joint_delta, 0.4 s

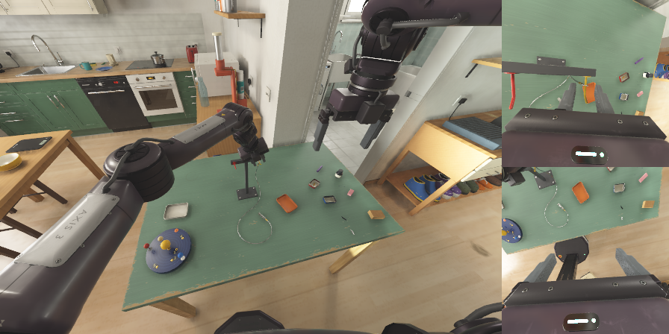R joints -20 146 42 101 -84 51 135, 448 -249 516, 0 0 -100, 0 -100 0, 110. L joints 89 -5 -92 38 -63 1 145, 682 -84 261, 30 -29 -91, 15 -93 35, 34. Torso joints 820. Camera 139 -9 755, 72 -5 -70, -7 -100 0

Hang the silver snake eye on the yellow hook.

R500500499500500500499500 L540578553634433469548500
